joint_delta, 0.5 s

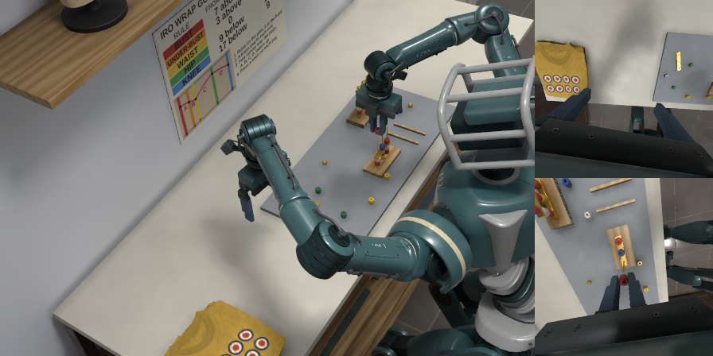R joints 127 30 -110 104 -60 83 -32, 413 -98 966, 1 1 -100, -99 -15 -1, 15. L joints -14 130 34 95 131 -99 26, 390 342 1087, 0 0 -100, 0 -100 0, 110. Torso joints 264. Base. Camera -439 1055 2289, 52 -46 -72, -73 -68 -10

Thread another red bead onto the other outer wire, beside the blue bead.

R483502490516479480509485 B500500500
